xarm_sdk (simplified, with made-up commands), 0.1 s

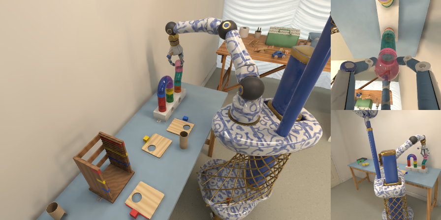R 305 -498 272, -20 -9 -98, 32 -95 3, 49, tips 0 -30 145, 29 18 145, -29 16 145. Base. Camera 543 700 903, -8 -76 -65, -99 14 -5
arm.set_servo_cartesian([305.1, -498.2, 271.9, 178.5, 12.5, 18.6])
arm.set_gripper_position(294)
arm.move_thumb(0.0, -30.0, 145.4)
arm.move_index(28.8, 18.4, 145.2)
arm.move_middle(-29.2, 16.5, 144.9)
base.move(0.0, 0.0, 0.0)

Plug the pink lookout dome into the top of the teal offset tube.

arm.set_servo_cartesian([305.1, -498.5, 274.9, 178.7, 12.5, 18.5])
arm.set_gripper_position(204)
arm.move_thumb(0.0, 0.5, 130.3)
arm.move_index(-8.1, -4.1, 123.3)
arm.move_middle(8.3, -3.9, 122.6)
base.move(0.1, 0.0, 0.0)
